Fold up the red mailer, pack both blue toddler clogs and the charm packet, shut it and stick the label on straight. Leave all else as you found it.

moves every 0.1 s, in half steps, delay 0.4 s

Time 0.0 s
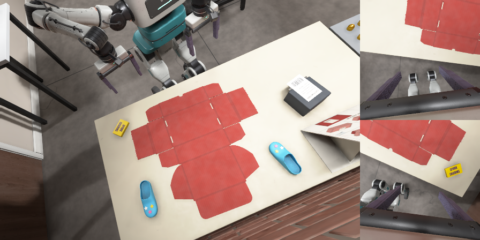C565 R407683378500600500421500439128e342613416 L497677414500600500421500438128e533622479

hold
B504500496
B514500485
B528499471
L501502496 B542498458
R499502498 B552498448
B558497441
B561497438
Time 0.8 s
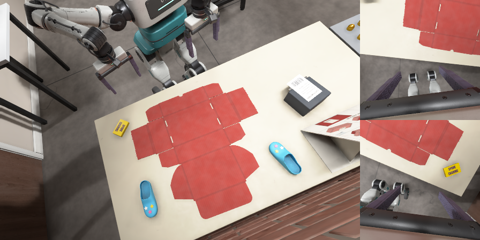C565 R405683376500600500419500441128e342613416 L496677410500600500419500441128e534622475

R497502499 L497502499 B560497439
B555497444
B546497452
B535498463
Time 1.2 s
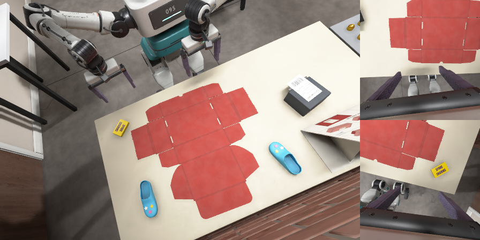C565 R398683363500600500411500455128e341613413 L493677381500600500411500455128e541622442

R501498502 B523499476
L502498503 B509500490
R501498502
hold
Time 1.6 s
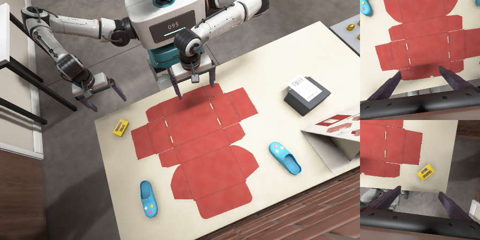C565 R388683350500600500405500470128e340613409 L485677353500600500405500470128e542622404

hold
hold
hold
hold
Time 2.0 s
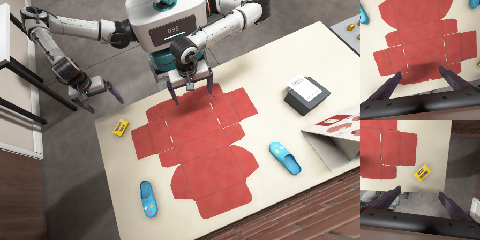C565 R386683349500600500404500473128e340613408 L483677349500600500404500473128e541622395

E507501
E529502
E560505
E593508
E620511
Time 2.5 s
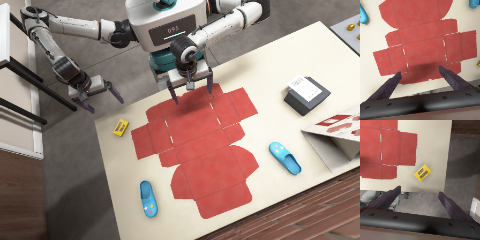C565 R386683349500600500404500473128e340613408 L483677349500600500404500472128e541622395

E636512
E639512
E629511
E605509
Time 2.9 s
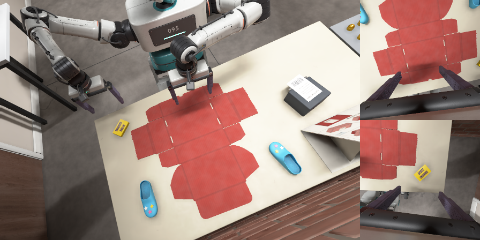C565 R386683349500600500404500473128e340613408 L483677349500600500404500472128e541622395

E572506
hold
hold
hold
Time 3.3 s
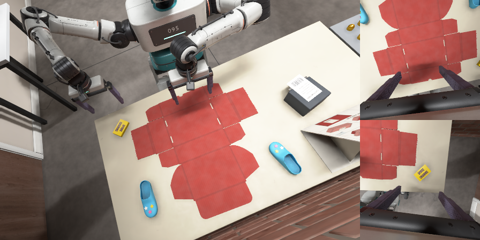C565 R386683349500600500404500473128e340613408 L483677349500600500404500472128e541622395

hold
hold
hold
hold
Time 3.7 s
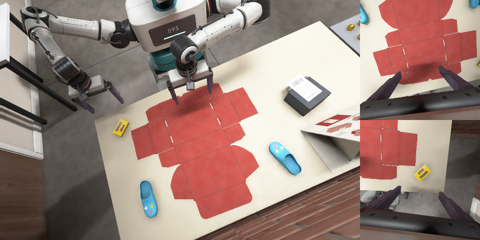C565 R386683349500600500404500473128e340613408 L483677349500600500404500472128e541622395

R499496487500520472473 L542522484500498500474
R500492472500538442460 L587542468500498500460
R510494461503538429460e437616521 L604550462500498500460
R526496452505530425460e459602508 L604550462500498500460
R543502441508520422460e476592485 L604550462500496500460
R557510434510512421460 L602550461500496500460
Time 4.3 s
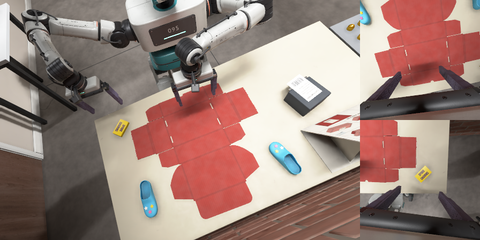C565 R386682347514599499403514482128e337616409 L489680346500600500404500472128e543623395

R572518422510504421460 L602550461501496498461
R585524415508500422460 L604550462501496498460e526526510
R593532411507498434460e545648408 L602548461498496499474
R600532409505496453466e572630399 L594544465498498499500
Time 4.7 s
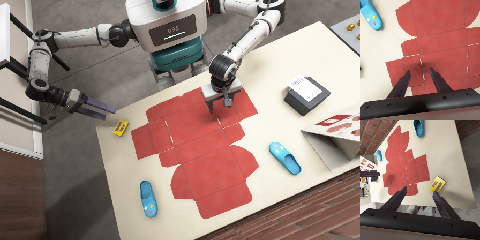C565 R393682336566575496425567503085e327640411 L512691338499600500405499470054e556631398

R603530413499490485500e593586388 L562530478
R599532418495484519500e607532380
R582528430490482550500e607480386
R560526443484482571500e599438400
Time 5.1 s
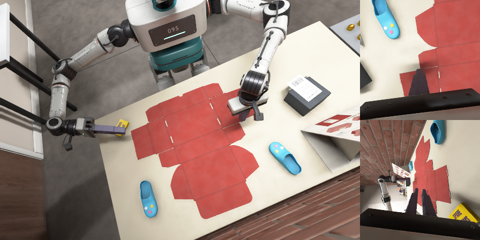C565 R411688317595530500470595508003e332669394 L534702330499600500406499467000e562638399

R536524456479482580500
R518522464478484581500
R507524471477484579500 L500500500
R500526477477484579500
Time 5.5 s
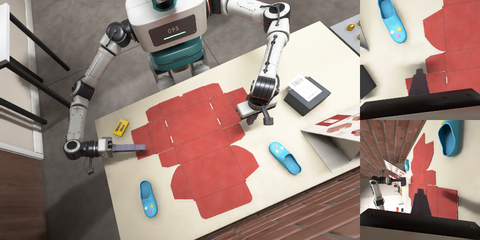C565 R431694301587547511452588500000e354678368 L539704328500600500405500467000e563640399

R492528482477484579500
R487530484480484576500 L500502500
R495546490487488551500 L494530498
R505568498e516520497 L491562496
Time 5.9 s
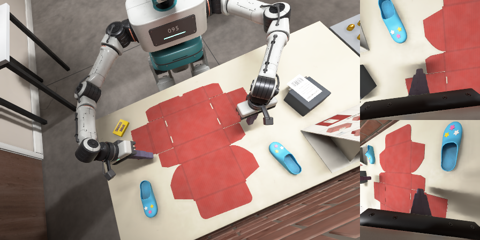C565 R435700294544589510413545479000e374662354 L539704328500600500406500467000e563640399

R506570502499500504500e496528500 L488566498
R506550502e492524504 L492550499
R506526502e495512502 L498526499
L501512498
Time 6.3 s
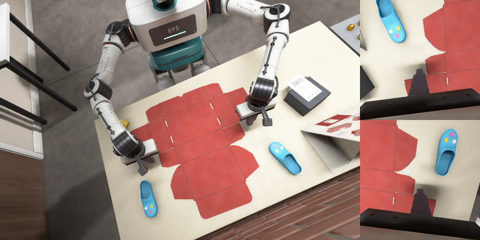C565 R435708291500600501406500467000e390656350 L539709328500600500406500467000e563641399

hold
hold
R511506504 L491508495
R519504507 L484504492
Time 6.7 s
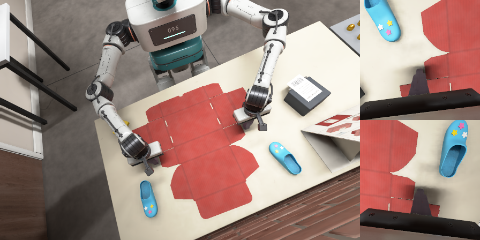C565 R435716292499600499406499467000e389660350 L537716327500600500405500467000e563646398

R519502505 L482502491
R510500502 L487500495
R508486501 L493486497
R510470502 L493472497
